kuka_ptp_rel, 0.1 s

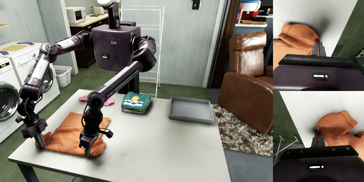R joints 91 11 -127 43 -47 32 37, 685 -126 828, 13 24 -96, -97 -16 -17, 2. L joints 97 20 -126 66 -44 16 -118, 648 129 829, 20 -18 -96, 97 16 17, 3. Torso joints 704. Base. Camera 1092 572 1513, -80 -33 -51, -37 93 -1

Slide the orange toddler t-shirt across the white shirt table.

R: PTP_REL {A1 -0.13, A2 -0.10, A3 0.02, A4 -0.26, A5 0.33, A6 -0.44, A7 -0.10}
R: GRIP(3.5)
L: PTP_REL {A1 -0.12, A2 -0.19, A3 -0.10, A4 -0.38, A5 0.24, A6 -0.29, A7 -0.14}
L: GRIP(3.6)
